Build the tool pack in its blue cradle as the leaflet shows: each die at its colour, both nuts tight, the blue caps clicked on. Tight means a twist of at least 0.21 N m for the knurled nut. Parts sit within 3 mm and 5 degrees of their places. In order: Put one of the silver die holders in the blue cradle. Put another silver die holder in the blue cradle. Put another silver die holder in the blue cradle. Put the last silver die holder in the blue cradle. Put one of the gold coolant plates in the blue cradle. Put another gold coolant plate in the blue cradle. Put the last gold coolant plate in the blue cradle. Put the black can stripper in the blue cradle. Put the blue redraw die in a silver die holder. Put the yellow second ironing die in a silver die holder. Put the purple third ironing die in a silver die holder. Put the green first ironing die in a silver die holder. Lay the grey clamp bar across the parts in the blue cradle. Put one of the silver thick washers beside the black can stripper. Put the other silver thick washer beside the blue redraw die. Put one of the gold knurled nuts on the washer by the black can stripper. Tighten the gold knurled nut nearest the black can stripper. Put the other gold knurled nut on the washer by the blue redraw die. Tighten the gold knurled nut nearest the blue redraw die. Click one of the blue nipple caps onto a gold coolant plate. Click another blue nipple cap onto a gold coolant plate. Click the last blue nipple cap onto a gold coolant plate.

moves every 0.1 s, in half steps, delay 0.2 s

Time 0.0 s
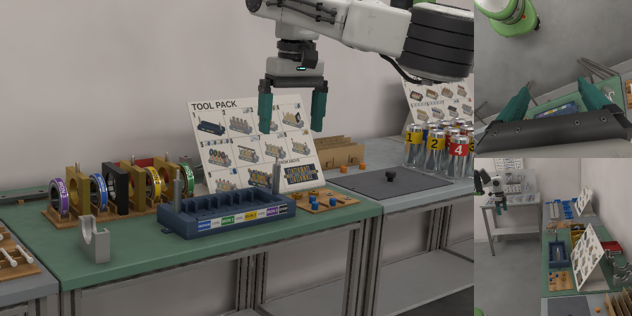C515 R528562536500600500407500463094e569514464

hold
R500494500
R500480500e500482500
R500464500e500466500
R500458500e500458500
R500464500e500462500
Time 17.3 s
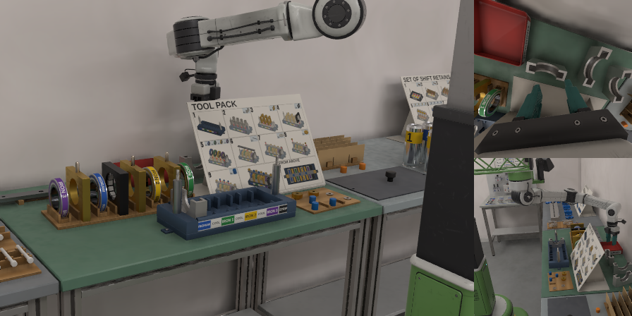C515 R483605741500600500556500583046e477531663

R562540548500542500500e540518557
R541560532502528499500e534530539
R520562515502514499500e524534518
R507548506e515528508
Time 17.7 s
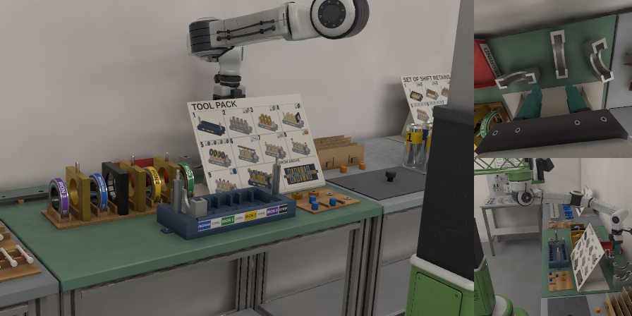C515 R498609753500600499581501559046e484533674

R500526500
hold
hold
hold
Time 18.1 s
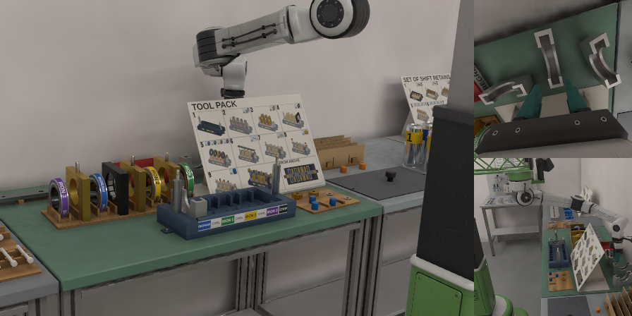C515 R500620755500600500584500554046e487538676

hold
R506484499500496500500
R512476501500490500500
R509492500
R504520500500496500500
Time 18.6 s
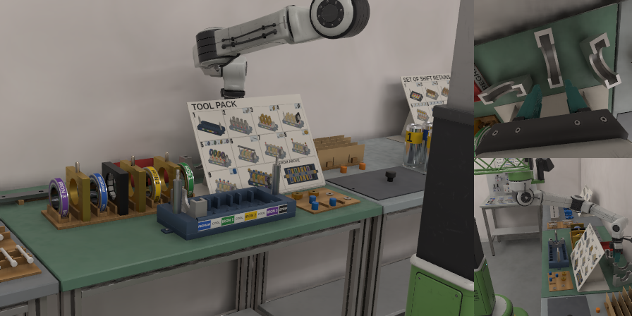C515 R501618755500600500583500556046e487537676

R502542499
R502554499
R500552500
R500546500500500500460
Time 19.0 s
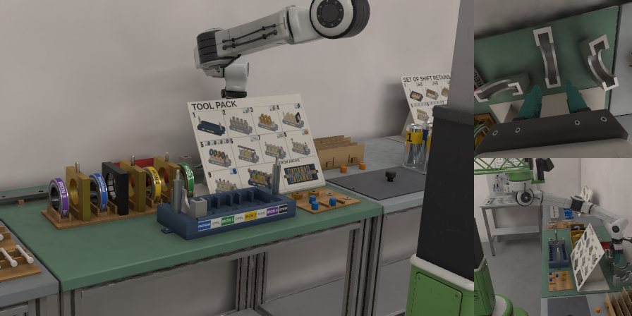C515 R502623755500600500581500558046e489542677

R500534500500500500460
R502524499500500500460
R500510500
R500502500500500500464
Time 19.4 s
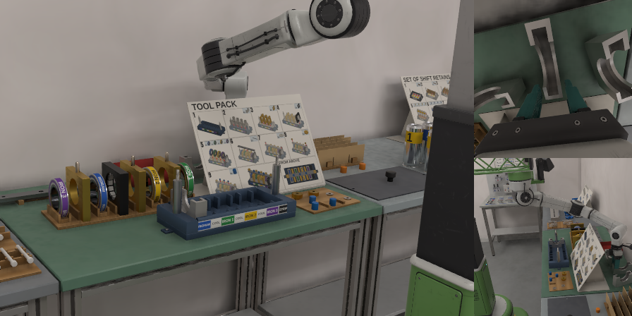C515 R502632755500600500581500558041e492546678

R500500500
hold
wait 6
Re504516494
R500494500
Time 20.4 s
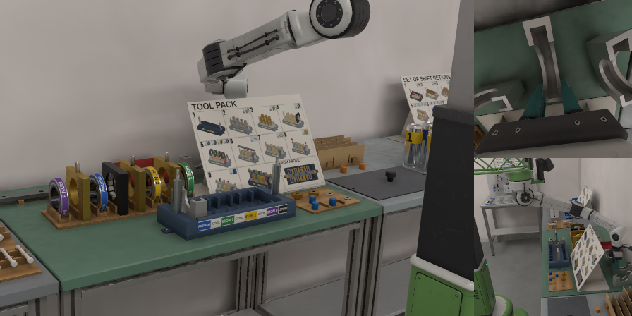C515 R502633755500600500581500559032e492546678

R500466500e491498491
R500432500
R498400501
R498378501
